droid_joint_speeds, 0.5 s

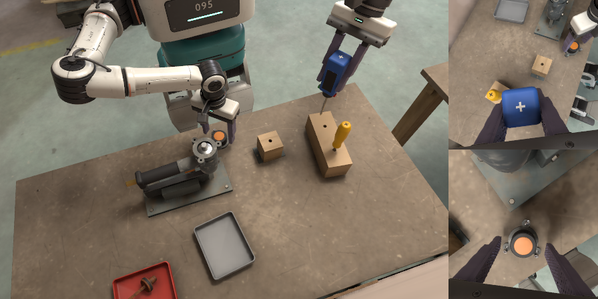R joints 101 21 -107 114 -85 74 -46, 358 -45 46, 0 0 -100, -69 -72 0, 79. L joints 124 62 -98 104 117 -84 -15, 455 233 280, 20 -35 -92, -86 -50 0, 42. Torso joints 269. Camera 884 -142 854, -50 10 -86, 30 95 -6

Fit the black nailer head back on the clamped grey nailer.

[-0.07, -0.02, -0.05, -0.02, -0.08, -0.05, 0.02, 0.69, 0.00, 0.00, 0.00, 0.00, 0.00, 0.00, 0.00, 0.75, 0.000]
